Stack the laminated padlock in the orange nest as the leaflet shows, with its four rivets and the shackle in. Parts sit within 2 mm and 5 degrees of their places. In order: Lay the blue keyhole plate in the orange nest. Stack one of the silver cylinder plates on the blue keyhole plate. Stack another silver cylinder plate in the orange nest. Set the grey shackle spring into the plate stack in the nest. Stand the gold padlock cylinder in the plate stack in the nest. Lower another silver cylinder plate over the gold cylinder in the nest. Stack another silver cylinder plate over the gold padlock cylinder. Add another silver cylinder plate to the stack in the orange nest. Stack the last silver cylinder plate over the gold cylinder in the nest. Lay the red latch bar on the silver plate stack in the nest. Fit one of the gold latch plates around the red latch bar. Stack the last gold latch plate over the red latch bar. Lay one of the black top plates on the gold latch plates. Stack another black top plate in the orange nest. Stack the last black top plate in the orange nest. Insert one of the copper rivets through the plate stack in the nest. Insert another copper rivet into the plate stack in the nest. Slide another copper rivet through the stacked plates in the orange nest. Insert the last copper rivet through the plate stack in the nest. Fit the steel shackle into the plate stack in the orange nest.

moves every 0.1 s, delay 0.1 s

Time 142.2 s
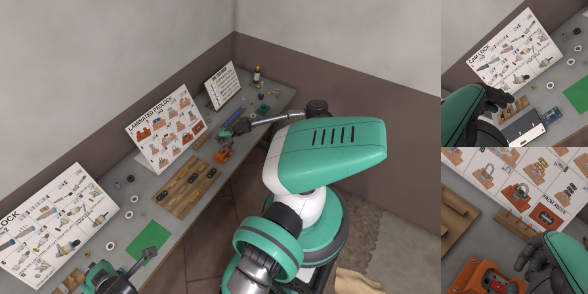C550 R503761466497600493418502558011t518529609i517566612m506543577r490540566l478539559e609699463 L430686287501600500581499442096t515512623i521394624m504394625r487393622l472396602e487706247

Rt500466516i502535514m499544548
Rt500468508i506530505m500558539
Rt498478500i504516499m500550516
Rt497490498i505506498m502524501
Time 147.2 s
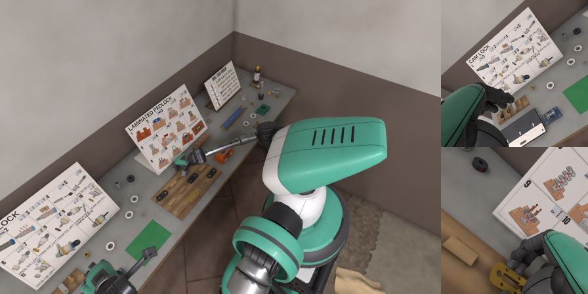C550 R449773435496600502415496552028t515526624i523568625m506568625r490540562l479540556e554716448 L430686288501600499581499442096t515512623i521394624m504394625r487393622l472396602e487706247

R516471510500501500500r500500497l500500498
R529478517t500508498i500496500m500496499l500500498
R538486522500502500500t500504499r500501497l500501498
R543494525t499495503i500501502m500499502r500500507l500499506
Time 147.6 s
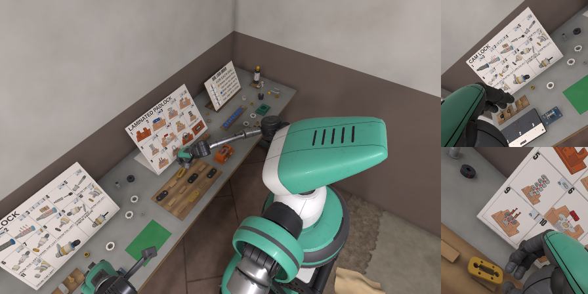C550 R458762440496600502416495553008t516539621i523561624m506560623r490540559l479540553e564711456 L430686287501600500581499442096t515512623i521394624m504394625r487393622l472396602e487706247

R533498519t499495503i500499501m500499502
Rt499497503i500498501m500498502
R502500501500500499500t500502501i500496501m500496501
Rt500504500i500496500m500495500
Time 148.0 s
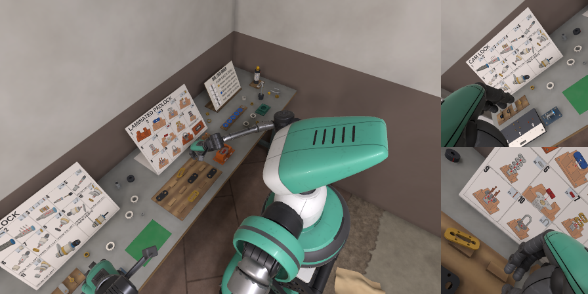C550 R469761446496600502416495554010t515535624i523560625m506559625r490540566l479539559e573711459 L430686288501600500581499442096t515512623i521394624m504394625r487393622l472396602e487706247

Rt500506500i500494500m500495500
Rt500505500i500493500m500494500
Rt500497500i500501500m500504500
R497501499t500490500i500509500m500511500
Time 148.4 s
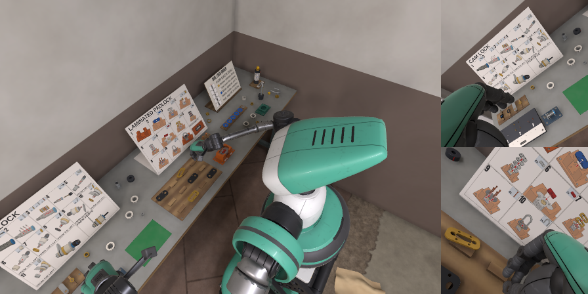C550 R469762446497600502416496554000t515540625i524554626m506553626r490540566l479539560e573711459 L430686287501600500581499442096t515512623i521394624m504394625r487393622l472396602e487706247

R492502497500499500500t500484500i500515500m500516500
R487503496500497500500t500483500i500514500m500517500
R483505496500496499500i500512500
R479506494499496499500
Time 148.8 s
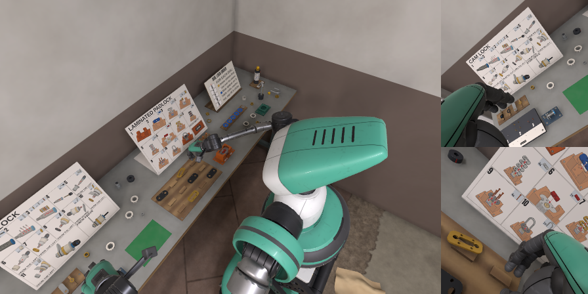C550 R465763445497600502415496552031t515523625i523568626m506571626r490540566l479539560e568711457 L430686287501600500581499442096t515512623i521394624m504394625r487393622l472396602e487706247

R476507492499496499500
R475507492500495499500
R474507492500495500500
R474507493500495500500
